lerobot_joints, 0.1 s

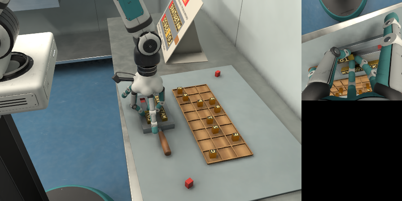R joints -2 30 129 -2 23 -16, 439 9 46, -4 -2 -100, 94 34 -5, 18, tips 0 -18 147, 105 -34 136, 10 12 147, -10 14 147, -109 -35 133. Torso joints 760. Base. Camera 345 -717 656, 11 78 -61, 98 -17 -4
{"j1.pos": -1.8, "j2.pos": 30.1, "j3.pos": 129.4, "j4.pos": -2.0, "j5.pos": 23.0, "j6.pos": -16.4, "grip.pos": 11, "thumb_x.pos": 0.0, "thumb_y.pos": -17.9, "thumb_z.pos": 146.7, "index_x.pos": 105.2, "index_y.pos": -34.0, "index_z.pos": 135.8, "middle_x.pos": 10.0, "middle_y.pos": 12.2, "middle_z.pos": 147.1, "ring_x.pos": -9.9, "ring_y.pos": 14.5, "ring_z.pos": 147.1, "little_x.pos": -108.6, "little_y.pos": -35.3, "little_z.pos": 133.0, "t1.pos": 760.1, "forward.pos": 0.0, "left.pos": 0.0, "turn_left.pos": 0.0}

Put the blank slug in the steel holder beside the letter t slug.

{"j1.pos": -1.9, "j2.pos": 29.9, "j3.pos": 129.5, "j4.pos": -2.0, "j5.pos": 23.2, "j6.pos": -16.4, "grip.pos": 15, "thumb_x.pos": 0.0, "thumb_y.pos": -20.9, "thumb_z.pos": 146.7, "index_x.pos": 103.2, "index_y.pos": -34.0, "index_z.pos": 137.8, "middle_x.pos": 12.0, "middle_y.pos": 15.2, "middle_z.pos": 147.1, "ring_x.pos": -11.9, "ring_y.pos": 17.5, "ring_z.pos": 147.1, "little_x.pos": -109.0, "little_y.pos": -35.4, "little_z.pos": 132.7, "t1.pos": 760.1, "forward.pos": -0.1, "left.pos": 0.1, "turn_left.pos": 0.0}
